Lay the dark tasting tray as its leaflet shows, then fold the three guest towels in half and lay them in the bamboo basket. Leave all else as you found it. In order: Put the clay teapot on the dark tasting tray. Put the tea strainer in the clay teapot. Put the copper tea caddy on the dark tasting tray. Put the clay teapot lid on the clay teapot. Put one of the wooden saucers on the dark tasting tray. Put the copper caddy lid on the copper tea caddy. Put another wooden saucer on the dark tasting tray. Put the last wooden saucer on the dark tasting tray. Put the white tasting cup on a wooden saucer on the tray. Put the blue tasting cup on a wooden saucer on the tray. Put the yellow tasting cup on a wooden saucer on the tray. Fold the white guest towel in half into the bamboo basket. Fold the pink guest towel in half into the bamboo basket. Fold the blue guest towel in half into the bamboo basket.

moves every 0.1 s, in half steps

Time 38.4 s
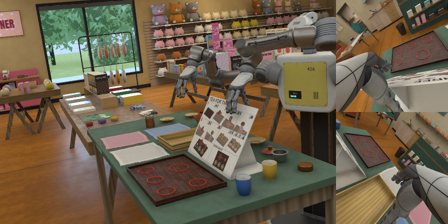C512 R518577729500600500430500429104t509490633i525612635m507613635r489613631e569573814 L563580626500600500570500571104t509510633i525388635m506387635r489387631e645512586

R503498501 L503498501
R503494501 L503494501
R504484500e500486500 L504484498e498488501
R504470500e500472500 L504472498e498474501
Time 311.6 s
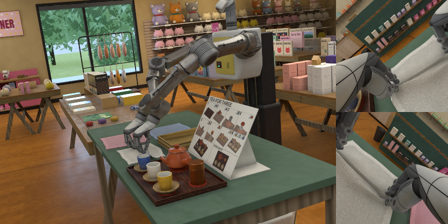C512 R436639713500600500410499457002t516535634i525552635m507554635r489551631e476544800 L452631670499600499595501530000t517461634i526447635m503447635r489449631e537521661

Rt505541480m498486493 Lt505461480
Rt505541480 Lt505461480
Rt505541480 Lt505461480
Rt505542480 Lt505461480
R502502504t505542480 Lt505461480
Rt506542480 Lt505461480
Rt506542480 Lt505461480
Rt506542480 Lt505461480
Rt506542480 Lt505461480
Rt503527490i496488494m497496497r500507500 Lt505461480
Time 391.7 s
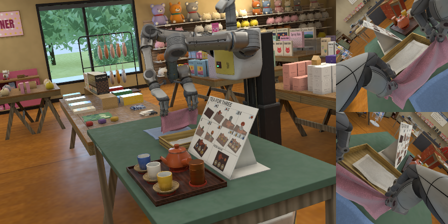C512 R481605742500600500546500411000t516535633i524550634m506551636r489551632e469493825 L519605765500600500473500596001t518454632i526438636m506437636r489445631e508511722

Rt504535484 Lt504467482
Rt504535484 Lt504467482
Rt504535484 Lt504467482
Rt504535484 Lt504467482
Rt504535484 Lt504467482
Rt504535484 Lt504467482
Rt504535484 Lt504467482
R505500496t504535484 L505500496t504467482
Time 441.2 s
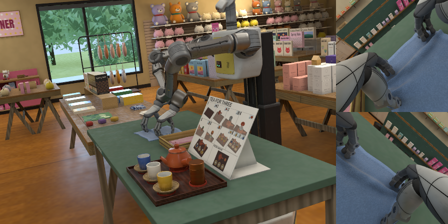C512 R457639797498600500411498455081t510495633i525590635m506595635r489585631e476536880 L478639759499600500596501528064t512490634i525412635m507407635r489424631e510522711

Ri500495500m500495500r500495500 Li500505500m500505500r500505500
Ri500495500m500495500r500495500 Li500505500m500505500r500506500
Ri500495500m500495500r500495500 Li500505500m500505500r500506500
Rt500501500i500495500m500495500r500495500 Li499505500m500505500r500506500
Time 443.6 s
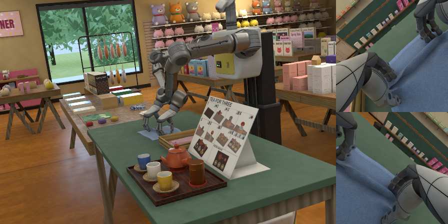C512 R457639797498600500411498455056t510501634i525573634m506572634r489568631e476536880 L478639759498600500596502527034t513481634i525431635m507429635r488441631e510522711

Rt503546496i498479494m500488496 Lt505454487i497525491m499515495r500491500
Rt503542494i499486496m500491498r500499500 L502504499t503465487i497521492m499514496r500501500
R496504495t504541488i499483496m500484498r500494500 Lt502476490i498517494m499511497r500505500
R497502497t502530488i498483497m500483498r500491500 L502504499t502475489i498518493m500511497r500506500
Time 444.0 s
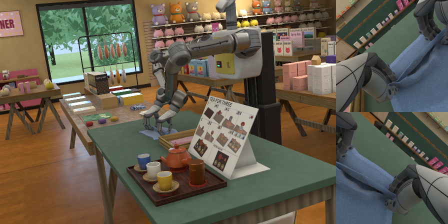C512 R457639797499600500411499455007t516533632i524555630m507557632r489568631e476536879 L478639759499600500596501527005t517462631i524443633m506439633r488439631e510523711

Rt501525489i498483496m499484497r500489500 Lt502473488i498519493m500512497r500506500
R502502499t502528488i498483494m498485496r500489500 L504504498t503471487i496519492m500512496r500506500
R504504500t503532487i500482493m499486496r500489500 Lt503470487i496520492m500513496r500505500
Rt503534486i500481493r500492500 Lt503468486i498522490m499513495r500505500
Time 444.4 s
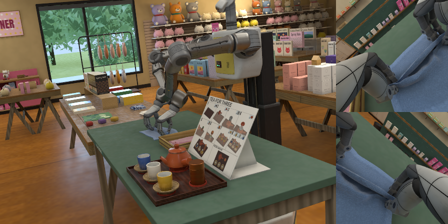C512 R457639797498600500411498455005t515530633i522550632m507551634r489556632e476536879 L478639759499600500596501528005t516463632i523444634m507441634r488445632e510522711

Rt504536485i497479491 Lt504467485i497522490m499514495
Rt504538484 L504506500t504466485i495522490m499514495
R505506502t505540484i495482490m501489494 Lt504465484i495522490m500515494
Rt505541483 L506506499t504464484i495523490m499515494
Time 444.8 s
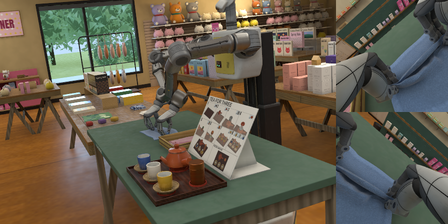C512 R457639797498600499411498455005t515528634i523547633m505550635r489551632e476536880 L477639759498600499596502528004t516464633i525446635m508443635r488447632e510522711

Rt505542483 Lt505463483i494523489m498515494
Rt505542483 L505506502t505462482i494523488m496515493
R505504502t505542483 Lt505460482i493523488m496516493
Rt505542482 L505506502t505460482
Rt505542482 Lt505460482i493523488
Rt505542482 L508506503t505458481m496516492
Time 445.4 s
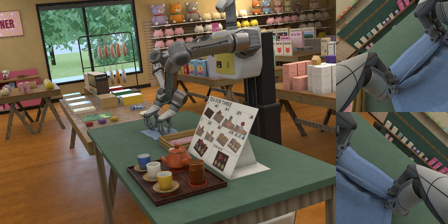C512 R457639797498600499411498455004t515528634i524548633m506550635r489552632e476536880 L477638758498600499596502528003t516466634i526448635m510445636r488448632e510522711

Rt505542482 L508504503t506458480
Rt505542482 Lt506458481m497517492
R505504502t505542482 L506506498t506458480
Rt505542482 Lt506458480
Rt505542482 Lt506458480
Rt505542482 Lt506458480
Rt505542482 Lt506458480
Rt505542482 Lt506458480
Rt505542482 L506504498t506458480
Rt505542482 Lt506458480
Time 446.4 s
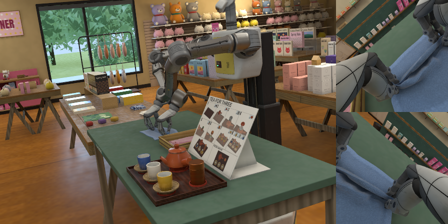C512 R457639797498600499411498455004t515529634i524548633m506550635r489552632e476536880 L477638759498600500596502527003t516466634i525448635m505445637r488448632e510522711

Rt505542482 L506506498t506458480
Rt505542482 Lt506458480
Rt505542482 Lt506458480
Rt505542482 Lt506458480
Rt505542482 Lt506458480
Rt505542482 Lt506458480
Rt505542482 Lt506458480
Rt505542482 Lt506458480
R505500502t505542482 L505500496t506458480
R507490501501498497500t505542482 L505494496t506458480
R507480501t505542482 L505484496t506458480
R504468500t505542482 L504470498t506458480
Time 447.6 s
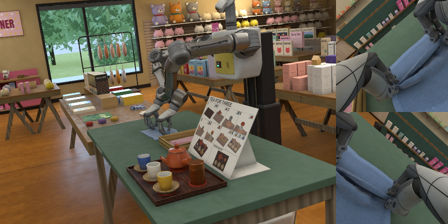C512 R458637797499600500411499454004t515528634i524548633m506550635r489552632e476535880 L478637759499600500596501528003t516466634i525448635m505445637r488448632e510520710

R504462500t505542482 L504462498t506458480m500516491
R504462500t505542482 L504462498t506458480
R504462500t505542482 L502464499499500498500t506458480
R502462499t505542482e497466503 L502464499t506457480
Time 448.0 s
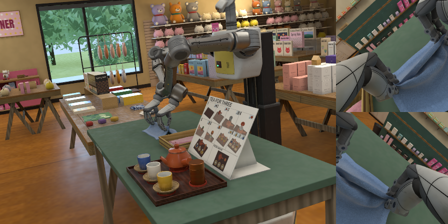C512 R458629797499600500411499454004t515528634i524548633m506550635r489552632e476529883 L478629759499600499596501528003t516466634i525448635m507445637r488448632e510514709

R502464499t505542482 L504462498t506457480
R504462498501500497500t505542482 L504462498t506457480
R504462500t505542482 L502462499t506457480
R504462500t505542482 L502464499t506457480
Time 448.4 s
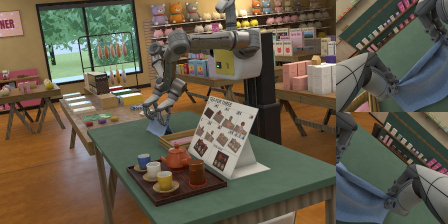C512 R458621797500600500411500455004t515528634i524548633m506550635r489552632e476523884 L478621759499600499596501528003t516465634i525448635m507445637r488448632e511507708

R504462500t505542482 L502464499t506457479
R504462498t505542482 L504464498t506457479
R504464498t505542482e500468500 L504464498501502497500t506457479
R504464498502500499500t505542482 L504462498t506457479
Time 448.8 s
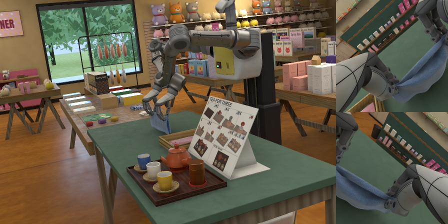C512 R459614798500600500411500455004t515528634i524548633m506550635r489552632e477517885 L478613759500600500596500528003t516465634i525447635m507445637r488448632e512501706

R504468498t505542482 L504468498t506457479
R504474498t505542482 L504476498t506457479
R503484501t505542482 L502484499t506457479
Rt505542482 Lt506457479
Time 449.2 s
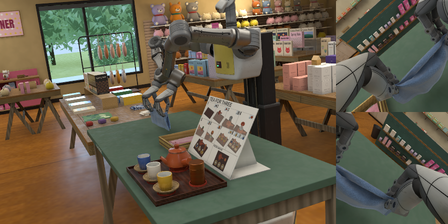C512 R459609797500600500411500455004t515528634i524548633m506550635r489552632e478513886 L478608759500600500596500527003t516465634i525447635m507445637r488448632e514496705

Rt505542482 Lt506457479
Rt505542482 Lt506457479
Rt505542482 Lt506457479
Rt505542482 Lt506457479
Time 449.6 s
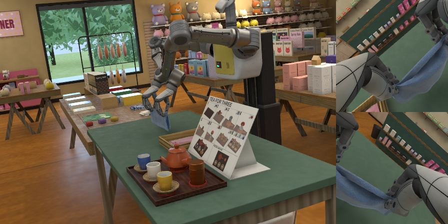C512 R459608798500600500411500455004t515528634i524548633m506550635r489552632e478513886 L478608759501600500596499527003t516465634i525447635m507445637r488448632e514496705

Rt505542482 Lt506457479
Rt505542482 Lt506457479
Rt505542482 Lt506457479
Rt505542482 Lt506457479
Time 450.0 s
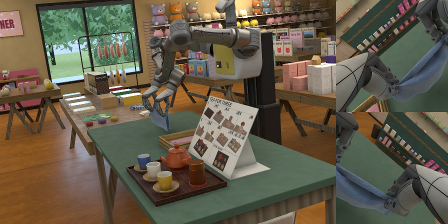C512 R459608798500600500411500455004t515528634i524548633m506550635r489552632e478513886 L478608759501600500596499527003t516465634i525447635m507445637r488448632e514496705

Rt505542482 Lt506457479
Rt505542482 Lt506457479
Rt505542482 Lt506457479
Rt505542482 Lt506457479
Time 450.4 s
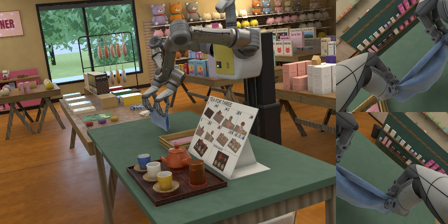C512 R459608798500600500411500455004t515528634i524548633m506550635r489552632e478513886 L478608759501600500596499527003t516465634i525447635m507445637r488448632e514496705

Rt505542482 Lt506457479
Rt505542482 Lt506457479
Rt505542482 Lt506457479
Rt505542482 Lt506457479
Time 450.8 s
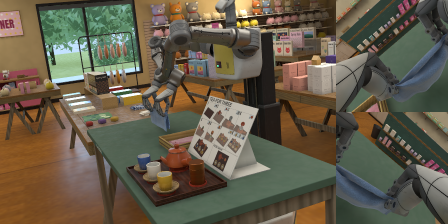C512 R459608798500600500411500455004t515528634i524548633m506550635r489552632e478513886 L478608759501600500596499527003t516465634i525447635m507445637r488448632e514496705

Rt505542482 Lt506457479
Rt505542482 Lt506457479
Rt505542482 Lt506457479
Rt505542482 Lt506457479
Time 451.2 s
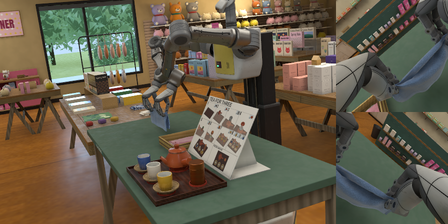C512 R459608798500600500411500455004t515528634i524548633m506550635r489552632e478513886 L478608759501600500596499527003t516465634i525447635m507445637r488448632e514496705

Rt505542482e503516507 Lt506457479
Rt505542482e511544521 Lt506457479
R504498498t505542482e515560530 Lt506457479e499504498
Rt505542482e517566525 Lt506457479
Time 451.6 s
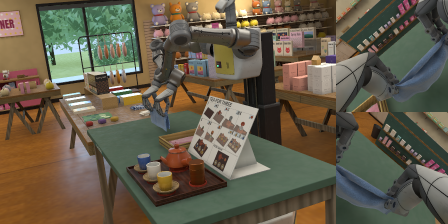C512 R459608797501600500411501455004t515528634i524548633m506550635r489552632e480520890 L478608759501600500596499527003t516465634i525447635m507445637r488448632e514496705

Rt505542482e519566524 Lt506457479
Rt505542482e520566522 Lt506457479
Rt505542482e522568521 Lt506457479
Rt505542482e525572518 Lt506457479
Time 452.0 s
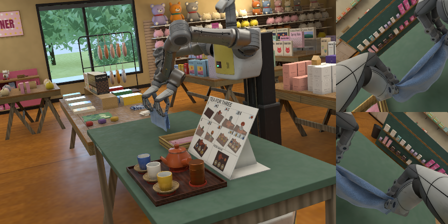C512 R459608797501600500411501455004t515528634i524548633m506550635r489552632e484534895 L478608759501600500596499527003t516465634i525447635m507445637r488448632e514496705

Rt505542482e526572515 Lt506457479
Rt505542482e528576510 Lt506457479
R502498499t505542482e531580506 Lt506457479
R502498499500498500500t505542482e533580501 L504498498t506457479
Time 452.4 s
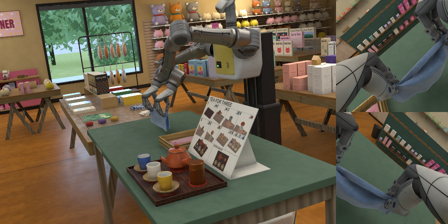C512 R459608797501600500411501455004t515528634i524548633m506550635r489552632e491550898 L478608759501600500596499527003t516465634i525447635m507445637r488448632e514496705

R502498495501492502500t505542482e519546498 L510498498500494500500t506457479
R501498491501486502500t505542482 L517496499500486500500t506457479
R499496483501480502500t505542482 L525496498500480500500t506457479
R499494478500476500500t505542482 L530496498500476500500t506457479
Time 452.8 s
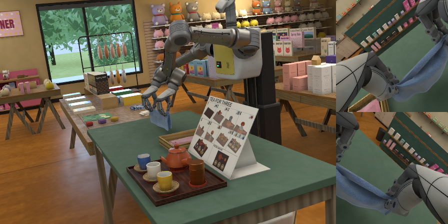C512 R458608796500600500416501446004t515528634i524548633m506550635r489552632e493555897 L481608759501600500593499536003t516465634i526447635m507445637r488448632e513497706

R501494476500472500500t505542482 L532496499500474500500t506457479
R501494476500472500500t505542482 L531496502500472500500t506457479
R501494476500472500500t505542482 L531496502498472501500t506457479
R502496475500472500500t505542482 L529496503498472501500t506457479
